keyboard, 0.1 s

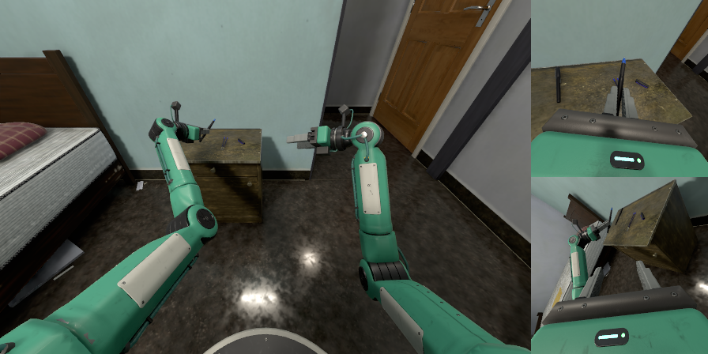R 99 317 550, -80 37 47, 59 61 53, 62. L -265 386 772, 42 39 82, 89 0 -45, 10. Camera 984, 0 64 76, 100 0 0

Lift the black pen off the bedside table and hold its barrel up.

R> a16 r12 w11 k4 q1 x7 L> d4 r4 s6 i2 e4 x4
